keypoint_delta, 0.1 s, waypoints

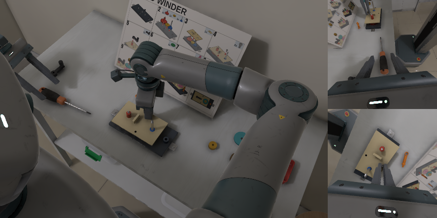R -27 800 484, 0 100 0, 14 0 99, 9. L -363 790 570, 63 72 -29, -42 0 -91, 62. Base. Camera 850, 2 85 53, 100 -3 0

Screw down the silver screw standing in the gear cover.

R500500500499500490502500512 L500500500 B500500500
